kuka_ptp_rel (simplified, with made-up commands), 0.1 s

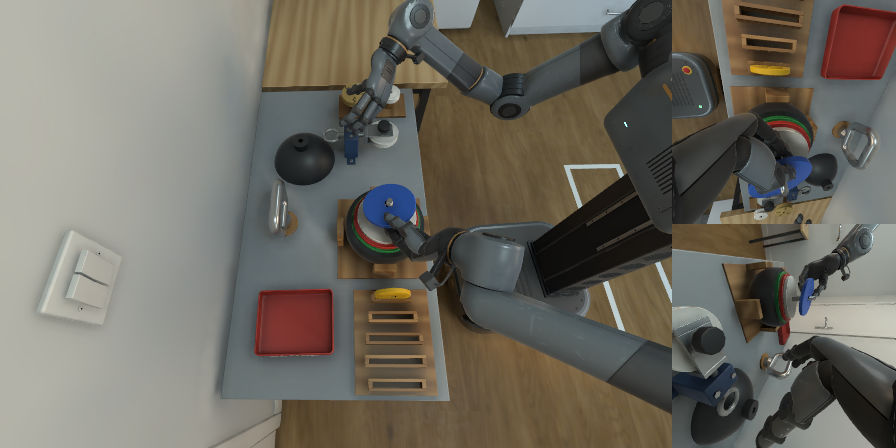R joints 29 13 24 91 -130 87 71, 656 -233 169, 74 -2 -67, 3 100 0, 96, tips 17 -13 122, 29 106 123, 6 107 125, -18 107 121. L joints 105 72 -124 107 -35 14 -43, 605 68 171, 60 -78 -15, 12 -10 99, 4, tips 17 -34 123, 24 -54 124, 6 -55 125, -13 -56 121. Torso joints 570. Camera 707 339 774, 1 -42 -91, -100 6 -4

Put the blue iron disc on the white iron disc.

L: PTP_REL {A1 3.15, A2 -2.72, A3 -1.71, A4 -2.02, A5 -2.46, A6 4.46, A7 5.04}
L: GRIP(0.0)
